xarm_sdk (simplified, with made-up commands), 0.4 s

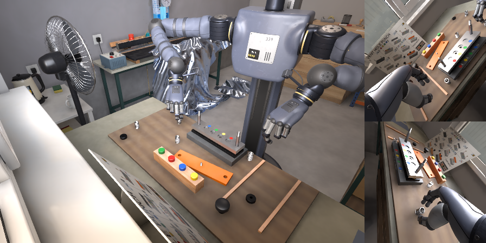R 414 -222 55, 3 1 -100, 82 57 3, 29, tips 15 25 124, 24 69 125, 7 69 125, -10 40 66, -21 39 60. L 454 191 146, 0 0 -100, -87 50 0, 28, tips 15 -25 125, 24 -69 126, 6 -69 126, -10 -40 66, -21 -39 59. Base. Camera 1083 280 596, -67 -48 -57, -58 81 -1
right.set_servo_cartesian([414.0, -222.3, 55.1, 178.2, 0.3, 124.9])
right.set_gripper_position(260)
right.move_thumb(14.9, 24.6, 124.3)
right.move_index(23.9, 69.1, 125.3)
right.move_middle(6.5, 68.9, 125.5)
right.move_ring(-10.0, 40.0, 65.6)
right.move_little(-21.1, 39.3, 59.5)
left.set_servo_cartesian([454.5, 191.5, 145.6, -179.9, 0.0, -120.0])
left.set_gripper_position(252)
left.move_thumb(14.7, -25.4, 124.6)
left.move_index(24.2, -68.6, 125.6)
left.move_middle(5.8, -68.9, 125.7)
left.move_ring(-9.7, -40.2, 65.8)
left.move_little(-21.1, -38.6, 59.4)
base.move(0.0, 0.0, 0.0)

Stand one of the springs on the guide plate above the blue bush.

right.set_servo_cartesian([414.5, -222.1, 41.8, 178.2, 0.3, 124.9])
right.set_gripper_position(159)
right.move_thumb(15.0, 30.5, 124.3)
right.move_index(23.9, 62.7, 125.3)
right.move_middle(6.5, 61.2, 125.5)
right.move_ring(-10.1, 40.5, 66.0)
right.move_little(-21.5, 39.4, 59.6)
left.set_servo_cartesian([454.6, 191.5, 145.7, -179.9, 0.0, -120.0])
left.set_gripper_position(256)
left.move_thumb(14.8, -25.2, 124.6)
left.move_index(24.2, -68.7, 125.6)
left.move_middle(5.7, -68.4, 125.8)
left.move_ring(-9.7, -40.3, 65.6)
left.move_little(-21.7, -39.0, 58.6)
base.move(0.2, 0.0, 0.0)
